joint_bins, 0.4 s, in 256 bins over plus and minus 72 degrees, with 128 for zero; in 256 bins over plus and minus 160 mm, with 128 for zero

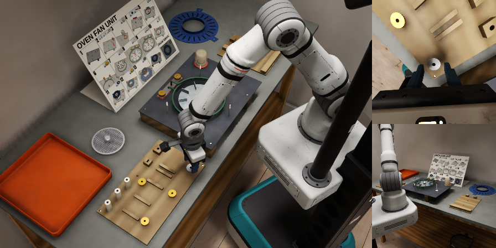R joints -73 33 118 -1 29 -11, 193 443 48, 0 -1 -100, 100 -9 0, 44. Torso joints 493. Base. Camera -401 826 1170, 52 -32 -79, -52 -85 0

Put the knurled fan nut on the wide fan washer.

128 130 128 128 127 128 101 128 128 128 128
